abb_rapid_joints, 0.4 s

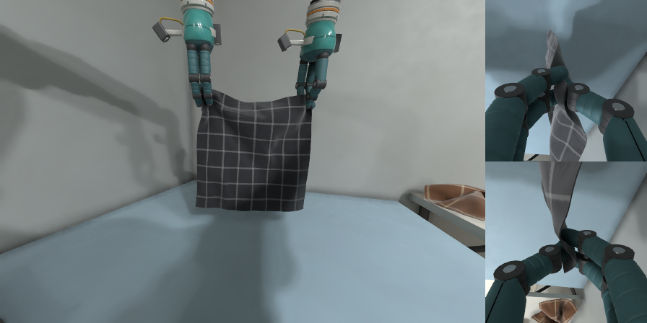R joints 123 66 -74 88 97 -95 50, 579 -199 284, 26 -1 -97, 97 0 26, 0, tips 0 -1 143, 12 2 147, -12 2 146. L joints 146 44 -106 77 -62 77 56, 578 44 288, 26 -1 -97, 97 -1 26, 0, tips 0 -2 143, 12 -6 148, -12 -5 147. Torso joints 424. Base. Head -5 8. Camera 194 -8 198, 99 -9 -14, -9 -100 0
T_ROB_R: MoveAbsJ [123.4,65.6,-74.2,87.8,97.1,-94.5,50.3], vmax, fine, tool0;
T_ROB_R: g_MoveTo 0.0;
T_ROB_R: Set_thumb [0.0,-1.0,143.1];
T_ROB_R: Set_index [11.5,1.8,146.9];
T_ROB_R: Set_middle [-11.5,2.5,146.4];
T_ROB_L: MoveAbsJ [146.4,44.4,-105.7,77.0,-62.0,77.1,55.7], vmax, fine, tool0;
T_ROB_L: g_MoveTo 0.0;
T_ROB_L: Set_thumb [0.0,-2.1,143.0];
T_ROB_L: Set_index [11.5,-6.1,148.4];
T_ROB_L: Set_middle [-11.5,-5.4,146.9];
Set_torso [424.4];
Set_base [0.0,0.0,0.0];
Set_head [-5.0,8.0];

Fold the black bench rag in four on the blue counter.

T_ROB_R: MoveAbsJ [119.8,65.3,-75.0,87.7,94.0,-90.3,49.6], vmax, fine, tool0;
T_ROB_R: Set_thumb [0.0,22.5,127.3];
T_ROB_R: Set_index [11.5,-21.9,132.8];
T_ROB_R: Set_middle [-11.5,-19.1,133.2];
T_ROB_L: MoveAbsJ [143.9,44.0,-108.4,78.0,-63.9,71.5,56.3], vmax, fine, tool0;
T_ROB_L: Set_thumb [0.0,-25.5,127.3];
T_ROB_L: Set_index [11.5,20.4,132.8];
T_ROB_L: Set_middle [-11.5,17.9,133.1];
